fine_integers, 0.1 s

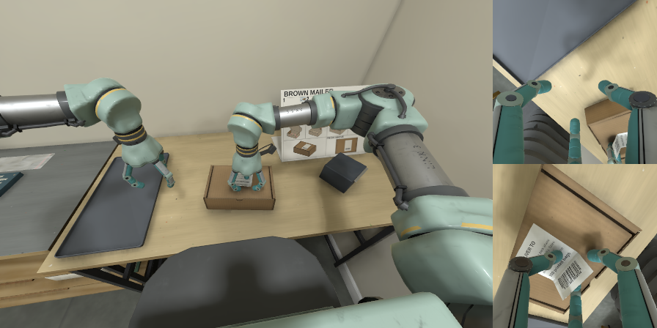R 444 -57 86, 2 0 -100, -99 13 -2, 46, tips 0 -30 146, 26 15 146, -27 17 147. L 461 216 140, 0 0 -100, 99 -11 0, 81, tips 0 49 147, 42 -24 147, -42 -24 146. Base. Camera 105 -10 531, 69 -9 -72, -13 -99 0
44358,-5738,8609,-20600,23561,-165,4552,0,-2988,14631,2647,1515,14644,-2672,1742,14705,46065,21559,14005,23379,20983,5,8134,0,4890,14653,4202,-2423,14650,-4217,-2419,14623,0,0,0

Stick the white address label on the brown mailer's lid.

44195,-5789,7937,-20713,23637,-13,4492,0,-3023,14627,2653,1528,14638,-2680,1619,14656,46111,21579,13969,23391,20989,2,8197,0,4868,14656,4176,-2411,14653,-4193,-2402,14626,-2,2,4
